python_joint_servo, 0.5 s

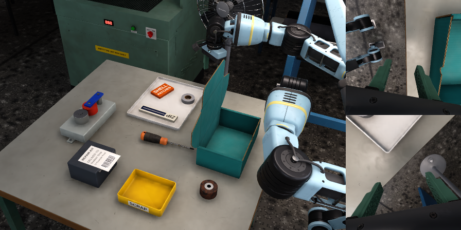R joints 134 41 -102 45 -81 91 -42, 657 -462 77, 0 0 -100, 71 -71 0, 80. L joints 138 13 -85 111 106 -93 -17, 380 -11 131, 0 1 -100, 89 -45 0, 44. Torso joints 300. Base. Camera 524 901 948, 17 -75 -64, -97 -23 1
right.servo_j([2.332, 0.716, -1.781, 0.784, -1.416, 1.592, -0.732])
right.gripper.move(0.080)
left.servo_j([2.409, 0.219, -1.485, 1.936, 1.849, -1.619, -0.301])
left.gripper.move(0.044)
torso.move(0.300)
base.move(0.000, 0.000, 0.000)

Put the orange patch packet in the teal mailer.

right.servo_j([2.333, 0.720, -1.781, 0.792, -1.417, 1.591, -0.728])
left.servo_j([2.409, 0.220, -1.484, 1.939, 1.850, -1.620, -0.299])
base.move(0.074, -0.065, 0.172)
